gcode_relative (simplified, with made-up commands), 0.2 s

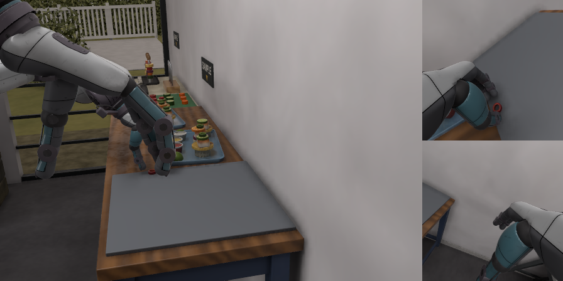R 582 -329 312, 1 0 -100, 100 0 1, 119, tips 21 -14 152, 30 130 154, 6 130 155. L 589 322 42, 0 0 -100, -100 0 0, 37, tips 21 -29 153, 33 -86 155, 9 -86 155. Camera 679 -805 496, 7 94 -33, 100 -9 -3

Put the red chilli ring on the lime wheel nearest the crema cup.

T2 G91 G1 X0.8 Y-0.2 Z-3.6 A0.0 B0.0 C0.0 S37.0
